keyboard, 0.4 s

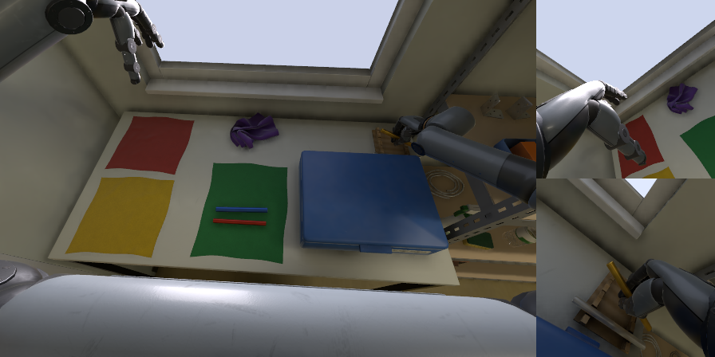R 443 618 507, 0 100 1, 5 -1 100, 0, tips 17 41 122, 24 53 124, 6 53 124, -13 56 120. L -247 274 438, 0 100 0, -5 0 -100, 96, tips 17 13 122, 29 -106 123, 6 -107 125, -18 -107 121. Base. Head 3 60. Camera 1472, 0 87 50, 100 0 0

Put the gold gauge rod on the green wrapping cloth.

R> a12 r42 i1 e1
